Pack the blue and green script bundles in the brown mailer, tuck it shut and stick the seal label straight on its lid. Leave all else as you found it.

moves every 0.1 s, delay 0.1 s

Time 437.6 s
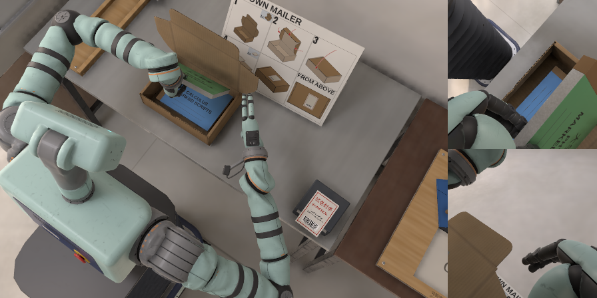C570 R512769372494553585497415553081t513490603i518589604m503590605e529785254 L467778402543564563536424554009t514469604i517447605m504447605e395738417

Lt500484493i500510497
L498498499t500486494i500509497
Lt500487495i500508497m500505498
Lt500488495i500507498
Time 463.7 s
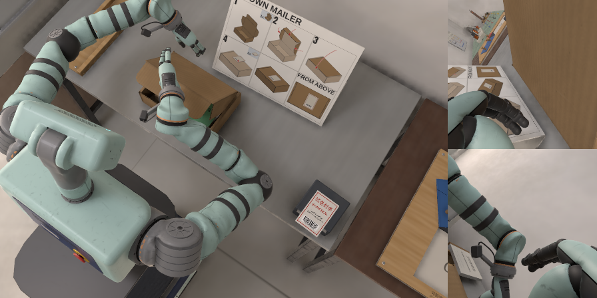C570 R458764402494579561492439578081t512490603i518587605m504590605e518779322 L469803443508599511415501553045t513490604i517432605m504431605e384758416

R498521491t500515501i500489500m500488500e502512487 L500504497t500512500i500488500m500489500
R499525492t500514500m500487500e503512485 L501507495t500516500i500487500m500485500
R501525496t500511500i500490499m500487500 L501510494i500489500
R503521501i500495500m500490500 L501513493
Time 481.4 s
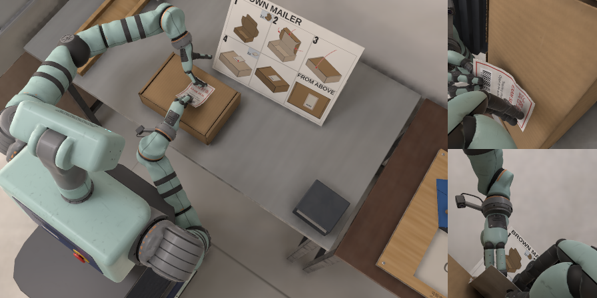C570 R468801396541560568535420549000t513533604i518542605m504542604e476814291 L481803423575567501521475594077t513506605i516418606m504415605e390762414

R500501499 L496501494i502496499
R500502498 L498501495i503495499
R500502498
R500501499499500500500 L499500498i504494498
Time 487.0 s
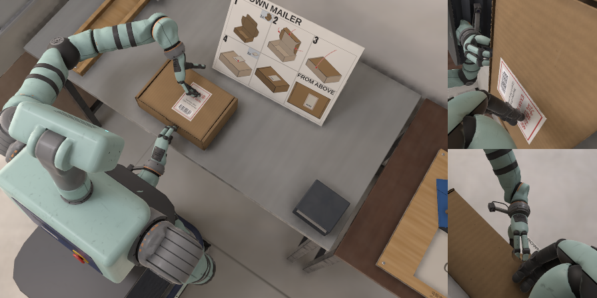C570 R455819376535557574524418552023t513521605i518558605m503557605e480816272 L475804414574567501522474594077t513506605i516418606m504415605e381765414

Rm500502501 L487500481i503492496
L486500480i503494496
L486500479
L486500480i503496499
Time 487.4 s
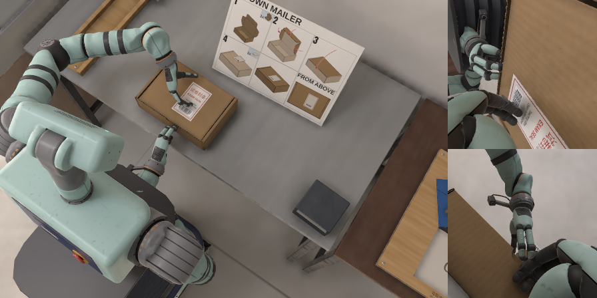C570 R455819376535557574524418552024t513521605i518558605m503557605e480816272 L469804405575567501522474594080t513506605i518412603m504415605e373767414

L487500481i502499501
Rm501502501 L491500486
L496500493i502500501
hold
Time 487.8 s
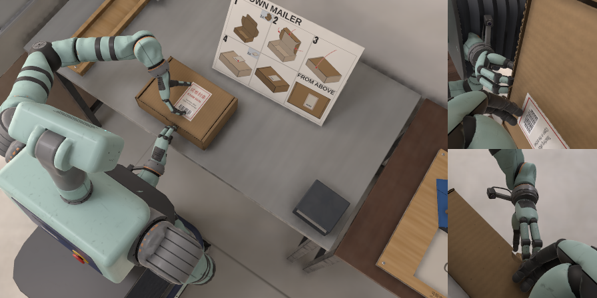C570 R455819376535557574524418552023t513521605i518558605m504557605e480816272 L466804400575567500522475594079t513506605i518413604m504415605e369768413

Rm500503500 Li502499500
Li502499500
L500497499
L500492499
L507489505i500500501
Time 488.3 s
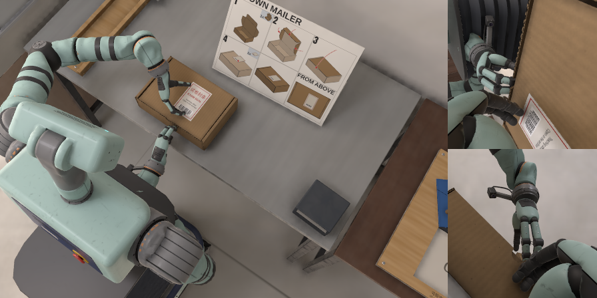C570 R455819376535557574524418552024t513521605i518558605m504557605e480816272 L466802400574567500523475594079t513506605i520413604m504415605e369767414

Rm500503501 L518490515i498502501
L527493522
L533497526
Rm499503501 L534500527
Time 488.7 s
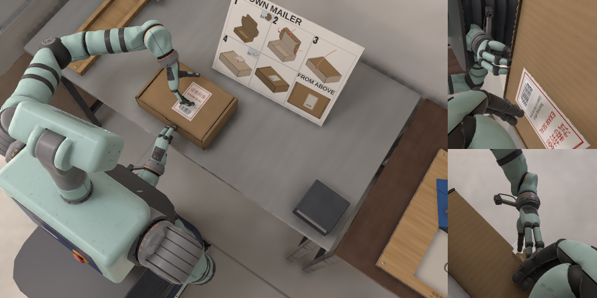C570 R455819376535557574524418552024t513521605i518558605m504557605e480816272 L477800409574567499523475594079t513506605i518415605m504415605e381764415

L531503526
R500498499 L522506518
L509509507
L498507496
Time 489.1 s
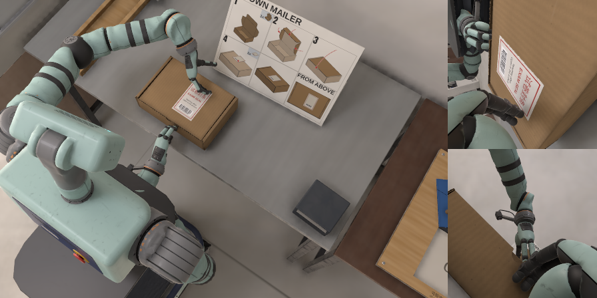C570 R455819376534557574524418552024t513521605i518558605m503558605e480816272 L486803417574567499523475594078t513506605i518415605m504415605e394762413

Rm500502501 L492503488
L488502483
L486501481i503496499e482511500
L486500479i503495499
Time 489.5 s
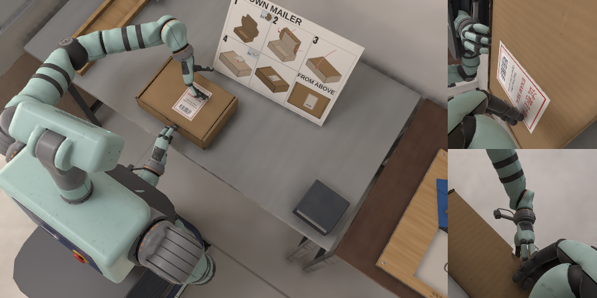C570 R455819376534557574524418552024t513521605i518558605m503559606e480816272 L482804411574567500522475594077t513506605i515418606m504415605e387765414

Rm500501500 L485500479
L485501478i504495499
L485501478
Rm501500500 L486500479
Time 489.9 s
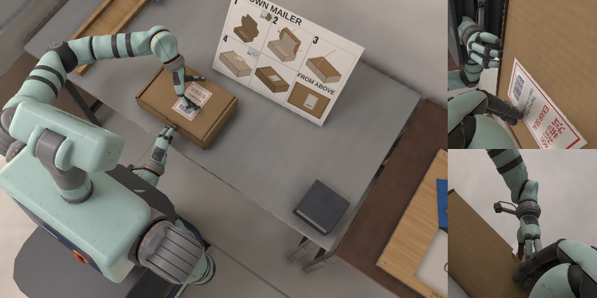C570 R455819376534557574524418552024t513521605i518558605m503559605e480816272 L475804402575567500522475594078t513506605i516416606m504415605e379768413

L487500480i504496499
L490497485
L494492491i504497498
L499489505i501499499
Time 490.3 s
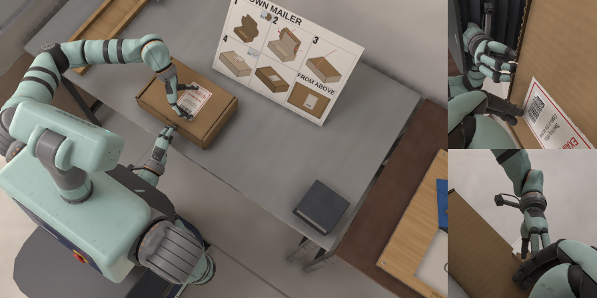C570 R455819376534557574524418552024t513521605i518558605m504558605e480816272 L471802396574567500522475594080t513506605i520412605m504415605e374769413

Rm499500500 L504490523i498502500
L507493537
L506497546
Rm500499500 L505500547
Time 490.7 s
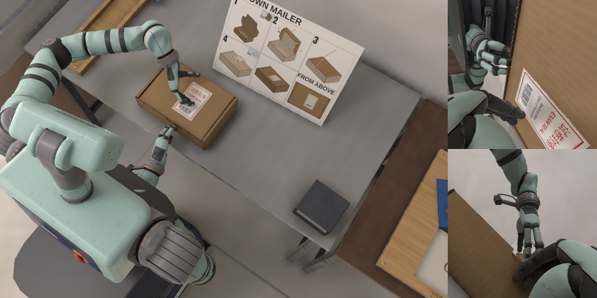C570 R455819376534557574524418552024t513521605i518558605m503558605e480816272 L473800412574567500523475594077t513506605i518418606m504415605e378764415

L506503542
L506506529i500497499
L502509512
L497507497
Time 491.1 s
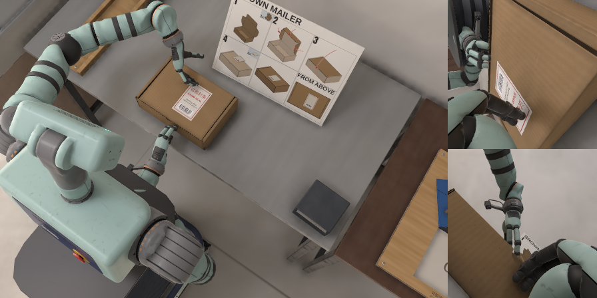C570 R455819376534557574524418552024t513521605i518558605m503557605e480816272 L475803425574567499523475594077t513506605i518418606m504415605e385761415

L492503488
L489501483i502494498
L487501480i503493498
L485501478i503492497
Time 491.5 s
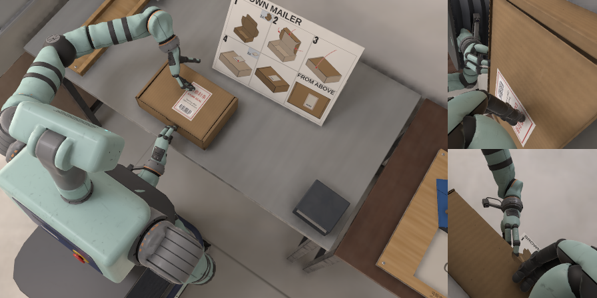C570 R455819376534557574524418552024t513521605i518558605m503557605e480816272 L471804419575567500522475594076t513506605i516420607m504415605e378763415

L485500477i503491497
L485500478i504490496
L485500478i504491496
L486500479i504492496
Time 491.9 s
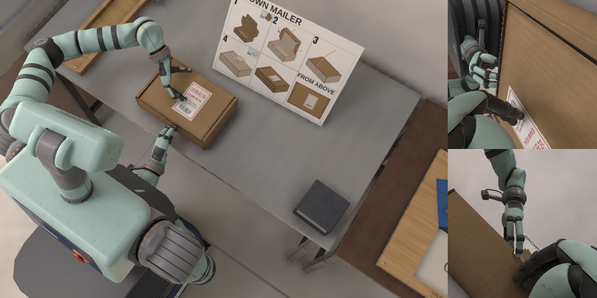C570 R455819376534557574524418552024t513521605i518558605m503557605e481816272 L464804410574567500522475594078t513506605i517416606m504415605e369765414

L488500480i504493496e486507496
L491500485i503492495
L495501491i503493495
Li503494497
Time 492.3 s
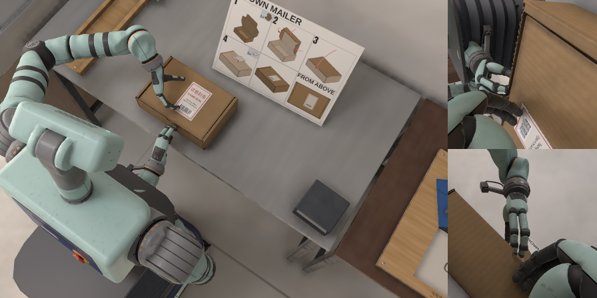C570 R455819376534557574524418552024t513521605i518558605m503557605e480816272 L461804404574567500522475594080t513506605i518410602m504415605e364767413

Li502498500
Li502499501
R500497497t500495500i500505500m500506500 L500497499i501500502
R500494494t500489500i500511500m500511500 L499494499i501501502
R502488489500499500500t500485500i500515500m500516500 L495489500i501503502
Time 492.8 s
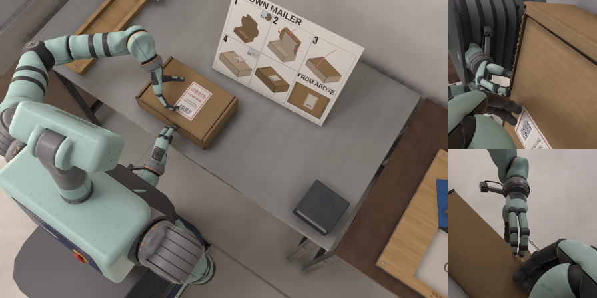C570 R455818376534557574524418552029t513519605i518560605m503560605e481816271 L460803404574567500523475594080t513506605i519409603m504415605e364767413

R506482484t500487500i500512500 L489482503i499505502
R513478481501497500500e521495486 L482478506i498504501
R522475480501495500500m500503500e534491483 L474477511
R530474480500493500500e541486480 L469476515i499501500
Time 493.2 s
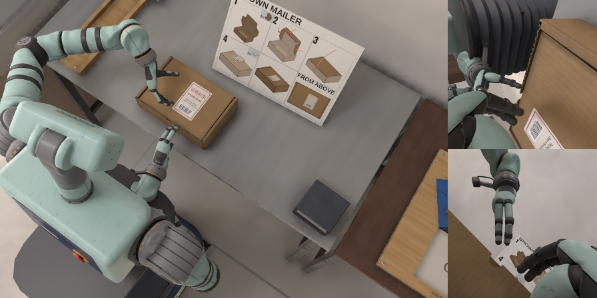C570 R459810369531558576522418553056t513505605i518574605m503574605e490813265 L454796407574567500522474594079t513506605i518414605m504415605e357761414

R535474480500492500500e546481479 L467476517
R535475481501493499500e546476479 L467478517
R532477483501494499500e543472480 L469480515
R525481486500494500500 L475483512
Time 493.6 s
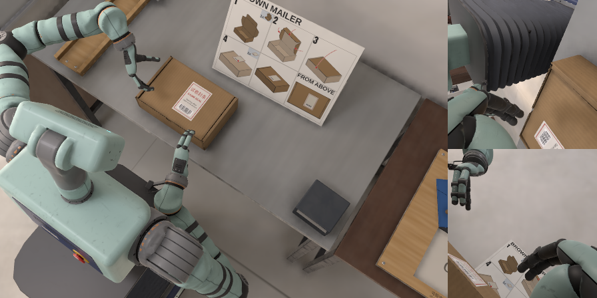C570 R474799361522558579516418555058t513504605i518574605m503575605e510803255 L439786414575567500522474594079t513506605i518415605m504415605e345752412

R516486490500496500500e502490475 L483488508
R510492494e473506470 L490493505
R505496496501500499500e478507482
hold
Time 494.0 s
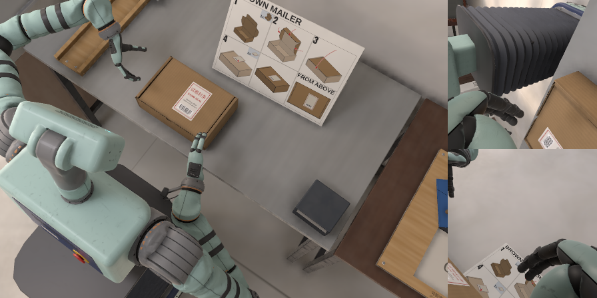C570 R480794357518558580513418556058t513504605i518574605m503575605e507801245 L433782418575567500523474594079t513506605i518415605m504415605e341749411

R501499500
hold
hold
hold
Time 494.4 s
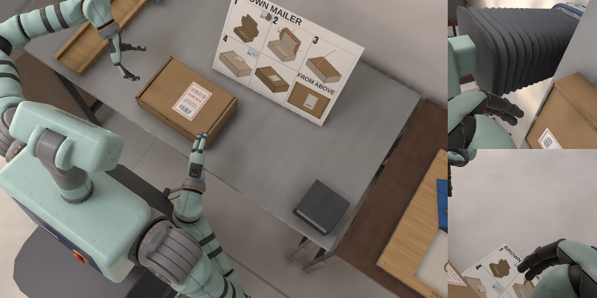C570 R481794357518557580512418556058t513504605i518574605m503575605e507801245 L433782418574567500523475594079t513506605i518415605m504415605e341749411

hold
hold
hold
L500498499
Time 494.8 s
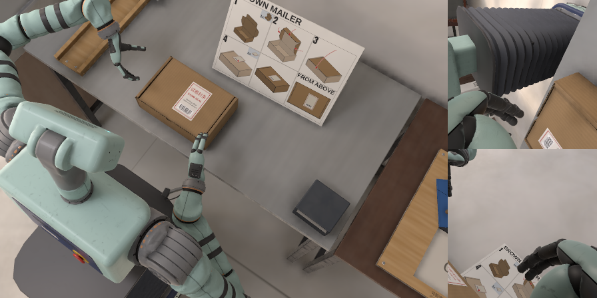C570 R481794357518557580512418556058t513504605i518574605m503575605e507801245 L433782418574567500523475594079t513506605i518415605m504415605e341749411

hold
hold
hold
hold
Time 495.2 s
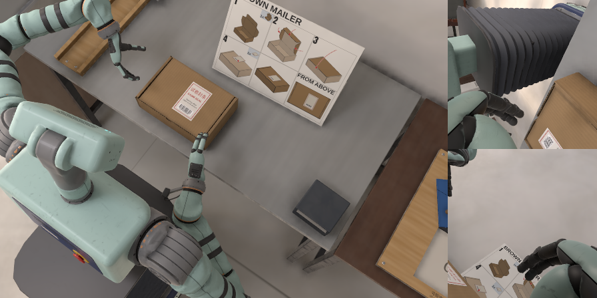C570 R481794357518557580512418556058t513504605i518574605m503575605e507801245 L433782418574567500523475594079t513506605i518415605m504415605e341749411

hold
hold
hold
hold
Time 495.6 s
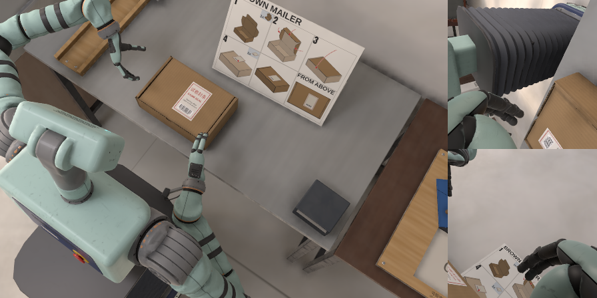C570 R481794357518557580512418556058t513504605i518574605m503575605e507801245 L433782418574567500523475594079t513506605i518415605m504415605e341749411

done
